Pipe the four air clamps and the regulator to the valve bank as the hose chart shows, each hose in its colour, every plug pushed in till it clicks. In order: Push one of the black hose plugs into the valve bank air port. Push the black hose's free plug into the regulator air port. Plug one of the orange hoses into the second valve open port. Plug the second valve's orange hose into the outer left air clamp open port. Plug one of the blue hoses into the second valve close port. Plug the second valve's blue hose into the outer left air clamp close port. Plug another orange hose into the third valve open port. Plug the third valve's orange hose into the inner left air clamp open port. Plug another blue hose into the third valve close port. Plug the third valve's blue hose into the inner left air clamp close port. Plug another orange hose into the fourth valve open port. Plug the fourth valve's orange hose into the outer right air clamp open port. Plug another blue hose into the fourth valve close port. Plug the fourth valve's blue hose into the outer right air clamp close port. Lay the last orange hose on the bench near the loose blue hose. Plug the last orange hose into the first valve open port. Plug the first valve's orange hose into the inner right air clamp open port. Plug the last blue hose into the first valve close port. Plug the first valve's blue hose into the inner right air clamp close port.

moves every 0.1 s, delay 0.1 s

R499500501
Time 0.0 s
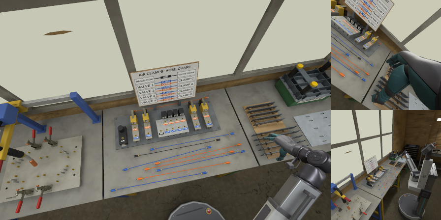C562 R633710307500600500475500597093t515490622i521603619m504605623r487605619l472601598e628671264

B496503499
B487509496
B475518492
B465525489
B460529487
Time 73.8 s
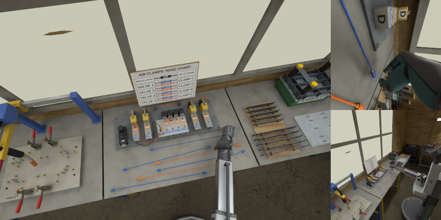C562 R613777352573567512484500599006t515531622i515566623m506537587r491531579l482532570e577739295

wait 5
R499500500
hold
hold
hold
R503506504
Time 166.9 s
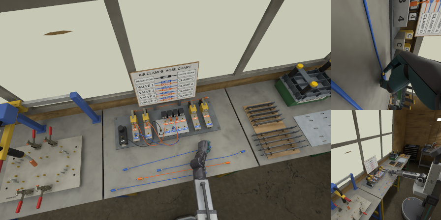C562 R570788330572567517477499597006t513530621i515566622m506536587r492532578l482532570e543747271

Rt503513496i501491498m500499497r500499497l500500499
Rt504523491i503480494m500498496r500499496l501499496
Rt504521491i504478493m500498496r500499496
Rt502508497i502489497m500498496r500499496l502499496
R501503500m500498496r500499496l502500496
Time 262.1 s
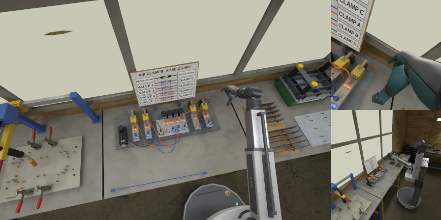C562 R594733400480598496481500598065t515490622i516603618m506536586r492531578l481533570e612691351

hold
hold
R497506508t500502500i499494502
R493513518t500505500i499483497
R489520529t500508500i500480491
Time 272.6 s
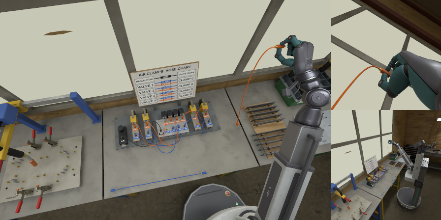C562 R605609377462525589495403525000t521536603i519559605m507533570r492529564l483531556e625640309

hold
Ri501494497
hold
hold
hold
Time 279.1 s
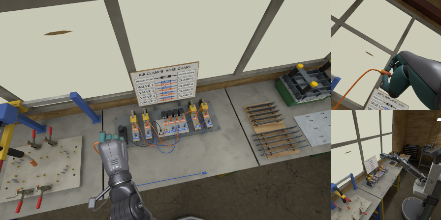C562 R443632294465560572489421560000t517536604i519558603m507533570r492529564l483531556e478640227

R468508496496499499500
R473506497496500499500
R478504498t502510493i502490495
R483504499498499500500
R490502500
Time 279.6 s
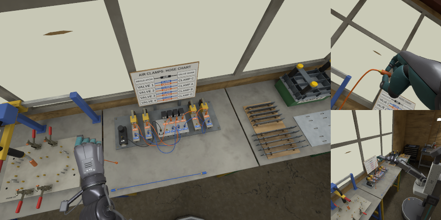C562 R428636292466564569488425565000t517536604i520558604m507533570r492529564l483531556e466640227

R494501500499500500500t501509493i500492495
Rt501505495i500495497
Rt501504496i500496498
hold
Rt500503497
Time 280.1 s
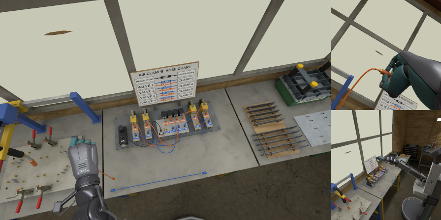C562 R425636292466565568488426566000t518536604i519560604m507533570r492529564l483531556e464640227

Ri501494497
hold
hold
hold
hold
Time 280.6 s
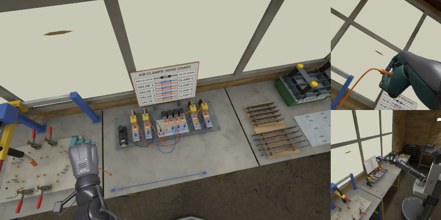C562 R425636292466565568488425566000t518536603i519560605m507533570r492529564l483531556e464640227

R506502502499500500500
R512506503498500500500
R518510505498500500500
R521513506497500499500
R523514506497500499500
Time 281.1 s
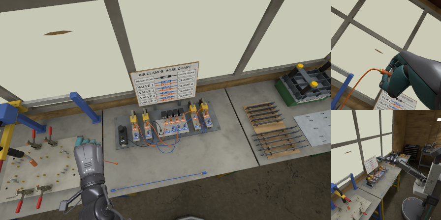C562 R430640292466567566487427567000t518536603i519560605m507533570r492529564l483531556e470642228

R524513506497500499500
R523512506497500499500
R522511506497500499500
R520510506497500500500
R519509506497500500500
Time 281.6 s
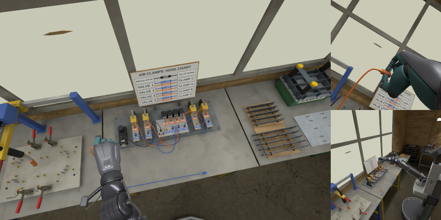C562 R442647295467571562486431571000t518536603i519560605m507533570r492529564l483531556e480646229

R518508506497500499500
R518507505497500499500t499503498
R518507505497501499500
R518508505497501499500
R518508505497500499500
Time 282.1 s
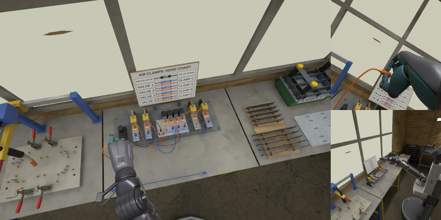C562 R451651296468574559486435574000t518536604i519560605m507533570r492529564l483531556e487648231

R519508506497500500500
R518508506497500500500
R518509505
R518509505498500499500
R518509505497500499500
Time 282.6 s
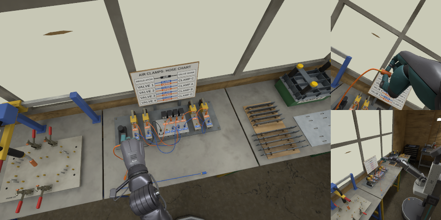C562 R460656298468577556485438577000t517536604i519560605m507533570r492529564l483531556e495650233

R519510506496500499500
R523512506496500499500
R529517508495500499500
R535522509494501499500
R537524510493501499500t500504497i501493496
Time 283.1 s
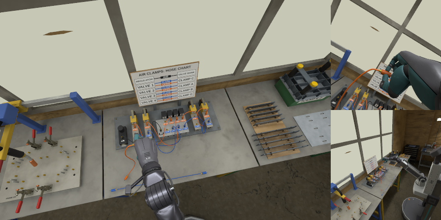C562 R473663300469581549484444582000t517536604i519560605m507533570r492529564l483531556e506654236

R538526510493500498500t500505497i502492496
R537526510493500498500t500506496i502491495
R537526509493500498500t500507495i502490494
R536526509493500498500t501508494i502489493
R536528510493500498500t501510494
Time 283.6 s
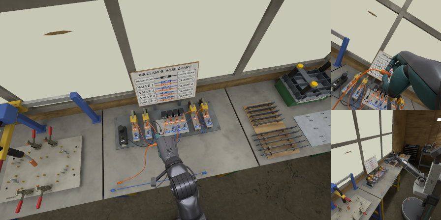C562 R492678304471588539483455588000t517536604i519559604m507533570r492529564l483531556e522661241

R537528510493501498500
R539530510493501498500
R540532510493500498500t501510493
R542535510493500498500
R542535510494501499500
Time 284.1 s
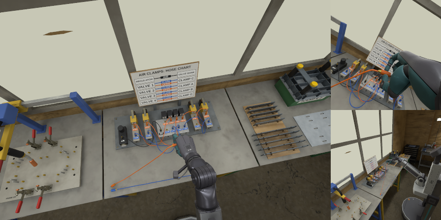C562 R513694308473592527482467593000t517536605i522558603m507533570r492529564l483531556e539671248

R542536511494501498500
R541536511493500498500
R541535510493500498500
R542536510493500498500
R542536510494500498500t502510492i499491495
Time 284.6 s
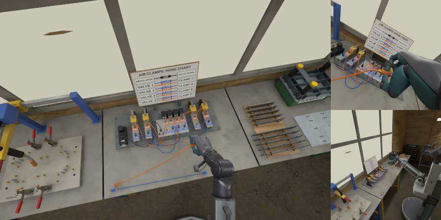C562 R536714312475596516481479596000t517536605i522558603m507533570r492529564l483531556e556683255

R542537511494500498500
R540536510493501498500
R538536509494501498500
R537535509495500498500
R534533508
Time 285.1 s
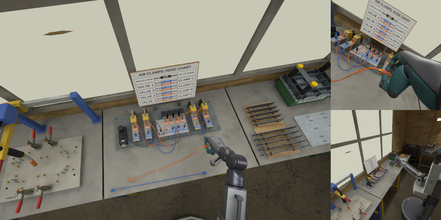C562 R557734315477597505481490598000t519536604i520558604m507533570r492529564l483531556e574696264

R532533508498500499500
R531533507498501499500
R531533507498501499500
R531533507498500499500
R531533507498500499500
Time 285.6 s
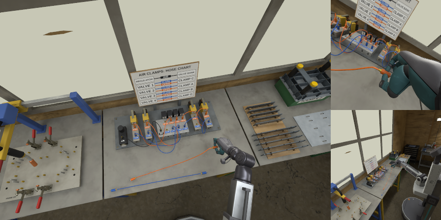C562 R575752318478598501481495598000t519536604i520558604m507533570r492529564l483531556e588709269

R530533507498500499500
R529532507498500499500
R530532507
R530533507498500499500
R528533506
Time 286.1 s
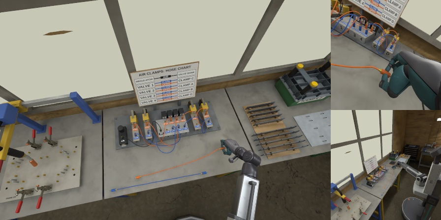C562 R591769321478598498481498598000t519536604i520558604m507533570r492529564l483531556e602723274

R523531505499501499500
R516525503499501499500
R509518503
R505515502t500509493i500492496
R504514501t500505495i500496498
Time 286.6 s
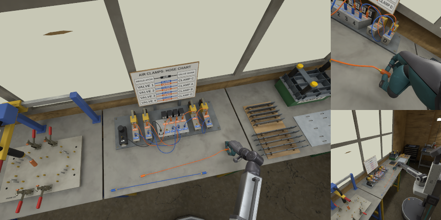C562 R601783323479598496481500598000t519536604i520558604m507533570r492529564l483531556e609734276

R502509501t499504496i500497499
Ri501496498
Ri501494498
Rt500503497i501494497
hold
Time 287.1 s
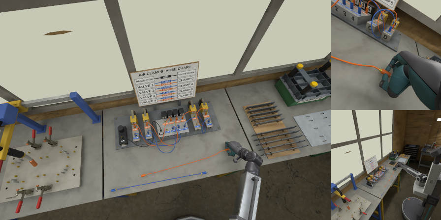C562 R602786323479598496482500598000t518537603i518560605m507533570r492529564l483531556e609736276

hold
R499500500
R498500499
hold
hold
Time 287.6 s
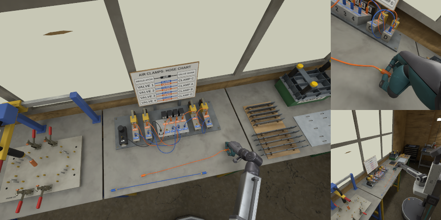C562 R601786323479598496482500598000t519536603i518560605m507533570r492529564l483531556e609736276

hold
R501506501
R503512501
R503513501
R502509501
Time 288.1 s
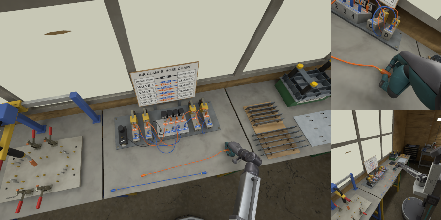C562 R602790323479598496481500598000t519536603i518560605m507533570r492529564l483531556e610739276

R501505501t499503498i501493497
hold
hold
hold
Rt500502498i501497498
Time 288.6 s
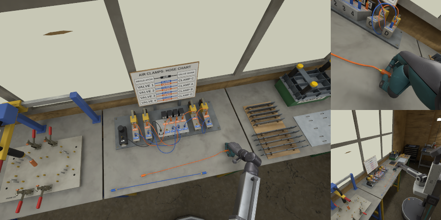C562 R602791323479598496482500598000t518536603i519560605m507533570r492529564l483531556e610740276

R500499501t501500500i500501500r500500501l499500500
R500498501t500499500r500500501l500500501
Rr500500499l501500500
R499499500t500498500i500501500r500500499l501500500
R499497500t500498500
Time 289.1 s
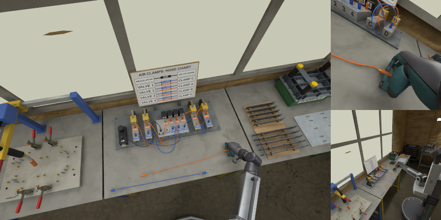C562 R602790323479598496482500598000t519535604i518562605m507533570r492529565l483531556e610739276

R500487500t500494501i499505500m500500501r500500501l500500501
R500476501t499492500i499507500m500501508r500500505l499500505
R500469501t499492501i499507500m500502509r499501509l500499507
R499469500500499500500t499496500m500502509l500501507
R499475500m499503508r499502507l500501507
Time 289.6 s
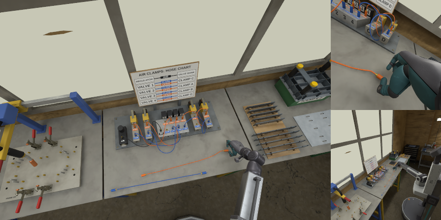C562 R602778323480598496481500598012t518525604i517570606m507534579r492530573l483530563e610729276

R500483501m499502507r500501503l500501506
R500491501r500501503l500501506
Rl500501502
Rm500500502l500501502
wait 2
Rt500498504i499504505
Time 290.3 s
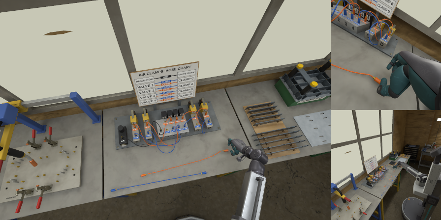C562 R602774323479598496481500598013t517525604i517570606m506536587r492531578l482532570e610725276

Rt501489511i498514512
Rt500477516i498525513
Rt497471513i499527507
Rt498477506
Rt500488501
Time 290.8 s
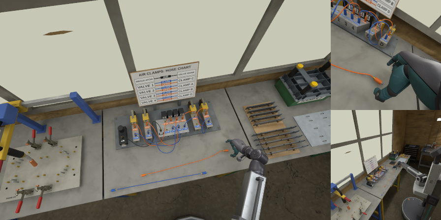C562 R602774323479598496481500598059t516495622i515601619m506536587r492531578l482532570e610725276

Rt501495500
Rt499498500
R499499500t498503500i500499501
R492494498500500501500t498507500i500496502
R484488495499500502500t499509500i500493502
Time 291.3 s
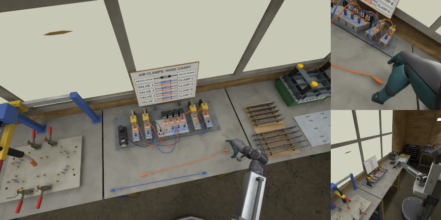C562 R601773323479598496481500598060t515494622i515601619m506536587r492531578l482532570e609724276

R474481492499499503500t500510500i500491503
R466476489499499504500t500511500i500490502
R461476487498499505500t500511500i500491502
R459480487498499506500t500510500i500491502
R455486486498498506500t500507500i500492501
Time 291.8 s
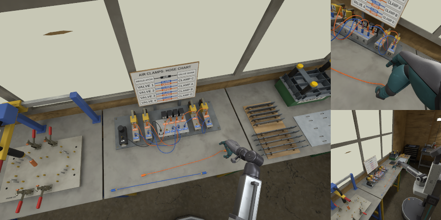C562 R583761317472596494480501598036t515510622i515587623m506536587r492531578l482532570e596716271

R451491484498498506500t500505500i500491501
R450496483498498506500t500504500i500490500
R449500483498499506500t500504500i500490500
R450502484498499506500t500506500
R449502483499498506500t500507500i499493500
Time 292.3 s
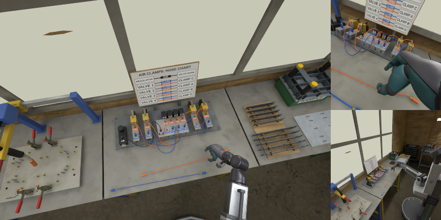C562 R555759309462592490477501597021t515518622i515573623m506536587r492531578l482532570e577716263

R450502483499498506500t500507500i500494500
R450502483498499506500t500507500i500494500
R450502484498499506500t500504500
R449502483498498506500t500505500
R450502483498498506500t500504499i500495500
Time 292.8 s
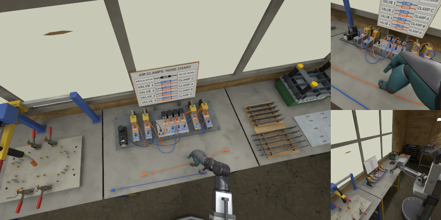C562 R527760300454588487474501597009t515527622i515565623m506536587r492531578l482532570e558719256

R450502484498499506500t501509497i501491498m500499497r500499497l500500499
R449502484498499506500t500501500i500501500m500501500r499500500l500500501
R450502483498498506500m500501501
R450503483498498506500r500500501
R451505484498499506500t500499500
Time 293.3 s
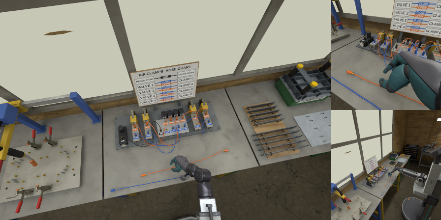C562 R500761291445582483471501596005t515530622i516565622m506536587r491531578l482532570e539722249

R454510485499499506500
R457515486499499506500
R461520487499499505500
R465523489499499504500
R468524490499499504500
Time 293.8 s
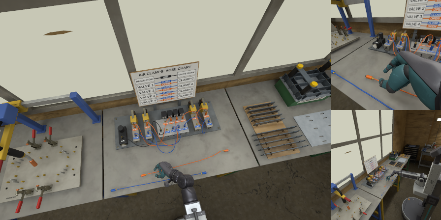C562 R476769284439576480469500595006t515530622i515565622m506537587r491531579l482532570e524731244

R472524491499499504500
R480518494499500503500
R488511497499500502500
R494505498
hold
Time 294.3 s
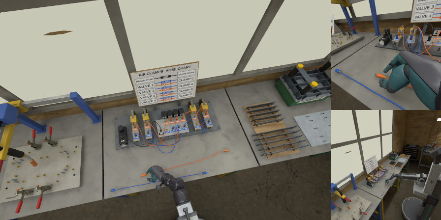C562 R466777281435573478468500595006t515530622i515565622m506537587r491531579l482532570e517739243

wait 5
R501500502
hold
hold
R501500501
hold
R500501501
R496504502500501500500
